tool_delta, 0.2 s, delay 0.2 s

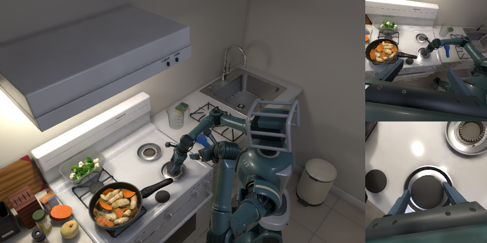R -77 1300 1141, -40 92 -2, -5 -1 100, 82. L 78 878 845, -34 68 65, 89 0 46, 110. Base. Camera 2270, -1 65 76, 100 1 0

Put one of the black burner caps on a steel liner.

R490500527500500500490 L500500500 B500500500
